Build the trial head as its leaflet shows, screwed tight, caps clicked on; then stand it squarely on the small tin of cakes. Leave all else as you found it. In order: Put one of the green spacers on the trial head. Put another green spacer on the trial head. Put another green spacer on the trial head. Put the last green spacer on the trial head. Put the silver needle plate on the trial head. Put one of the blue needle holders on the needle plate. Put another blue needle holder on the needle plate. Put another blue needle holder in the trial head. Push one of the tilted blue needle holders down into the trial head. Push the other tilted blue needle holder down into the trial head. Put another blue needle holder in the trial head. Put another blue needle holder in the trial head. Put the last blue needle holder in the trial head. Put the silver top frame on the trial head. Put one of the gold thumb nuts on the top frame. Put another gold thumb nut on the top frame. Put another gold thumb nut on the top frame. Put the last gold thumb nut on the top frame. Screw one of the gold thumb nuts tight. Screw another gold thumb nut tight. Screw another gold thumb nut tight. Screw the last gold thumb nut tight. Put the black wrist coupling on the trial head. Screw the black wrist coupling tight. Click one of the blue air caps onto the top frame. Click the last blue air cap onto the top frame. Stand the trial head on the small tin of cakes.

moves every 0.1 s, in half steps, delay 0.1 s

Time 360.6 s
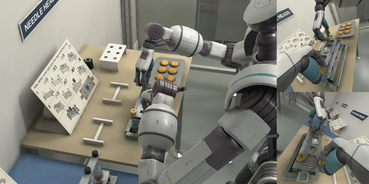C539 R503802637500600500446500416021t521537654i535579656m509579655e617787670 L511801580500600500554500416022t521465654i534422655m509422655e509781448

R502500501500576500500t502515496i499495498m500499498e549528479 L498500499500576500500t500489497i499502498m500506498
R500498500499586502500t502514496i499494498m500497498 L498500499499586497500t501483496i499505498m499508498
R500498500499590502500t502514496i498491498m500495498e533544457 L497500501499590497500i499507498
R500498500501592503500 L497498501502592497500t500485496
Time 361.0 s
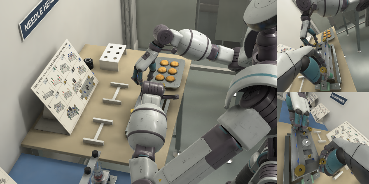C539 R503802636501600499411501454020t521539653i534579655m509579654e626792666 L511801580499600499504499400020t522463653i534423654m509423654e503771443

R500498500502590501500 L497500501500590496500
R500498500502586501500 L497500501499584497500m500507497
R500498500502578501500e469544434 L496498502499576497500t499486496
R500498500502558501500 L499498502499558497500
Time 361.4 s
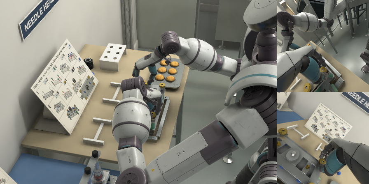C539 R503802636501600499401501511020t521539653i534580655m509579653e626803654 L511801579499600500448500415019t523462653i534423655m508423655e496763449

R500498500503534499500t501510497i499493498m500497499 L499498502498536499500t499489497i499505498m500505498
R500498500503506499500t501503499i500498499m500499499 L499498502498506499500t500496499i500502499m500502499
R499496502503480499500t500499500i500501500m500501500 L500498500498480499500t500501500i499500500m499500500
R501496503503452499500 L502496501498454499500i500499500m500499500
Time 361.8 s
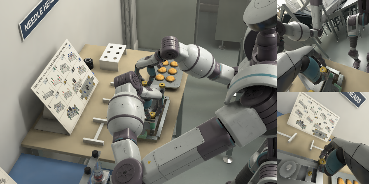C539 R502802636500600499410500544020t521538653i534579655m509579653e622807646 L511801580500600501422500437020t523463653i534422654m509423655e493762456

R499496502500432500500t499500500i500501500m500501500 L502496501500434500500t500501500
R499498502500420500500t499500500i500501500m500502500 L501498498500420500500i500499500m500499500
R499498502500414500500t500498500i500503500m500504500e515450562 L501500498502416501500t500502500i500498500m500497500
R499500502497412501500t500493500i500506500m500507501 L502500501502414501500t500506500i500493500m500493500e532532466
